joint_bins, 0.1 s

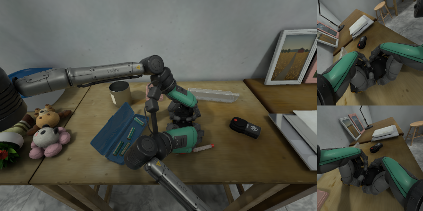R joints 37 -2 -52 105 -53 -113 137, 541 -43 38, 82 -2 -58, -2 -100 0, 62, tips 16 9 124, 21 85 125, 4 88 126, -13 89 122, -28 83 109. L joints 108 24 -98 79 -60 55 136, 558 -44 46, -6 -1 -100, -1 100 -1, 10, tips 17 -29 107, 18 -63 109, 6 -45 63, -10 -43 56, -22 -41 51. Torso joints 120. Base. Head 5 25. Camera 224 8 416, 74 7 -67, 8 -100 -2

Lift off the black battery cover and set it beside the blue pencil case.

128 128 128 128 128 128 128 126 128 128 128 128 128 128 128 128 128 128 128 128 128 128 128 128 128 128 128 128 128 128 0 128 128 128 128 128 128 128 128 128 128 128 128 128 128 128 128 128 128 128 128 128
